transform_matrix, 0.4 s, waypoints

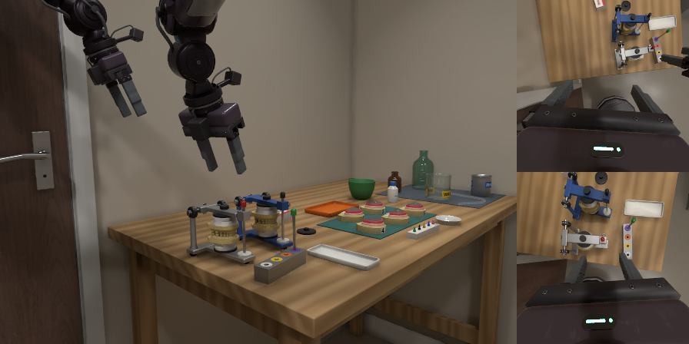R 525 -191 215, 42 3 -91, 4 -100 -1, 60. L 498 57 326, 38 -15 -91, -36 -93 0, 110. Camera -43 -687 299, 80 59 -13, 59 -81 -1
right matrix: 0.905 0.039 0.424 0.525 0.030 -0.999 0.028 -0.191 0.424 -0.012 -0.905 0.215; gripper: 0.060
left matrix: 0.852 -0.364 0.376 0.498 -0.333 -0.931 -0.146 0.057 0.404 -0.001 -0.915 0.326; gripper: 0.110

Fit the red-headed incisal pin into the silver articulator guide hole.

done
